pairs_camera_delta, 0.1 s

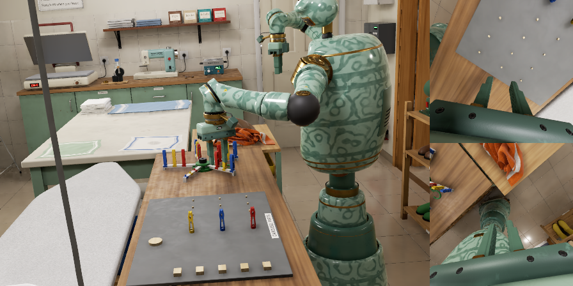R 267 -305 2045, 7 96 27, 44 -27 86, 21. L 10 52 1515, 7 96 27, -91 17 -37, 33. Base. Camera 598, -7 -96 -27

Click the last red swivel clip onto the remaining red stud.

R: position x=+0 y=+0 z=+1 rotation rx=+0.1 ry=+0.0 rz=+0.0 | L: position x=+11 y=+17 z=-60 rotation rx=+0.0 ry=+6.4 rz=+1.5 | base forward=+0 left=+0 turn_left=+0.0
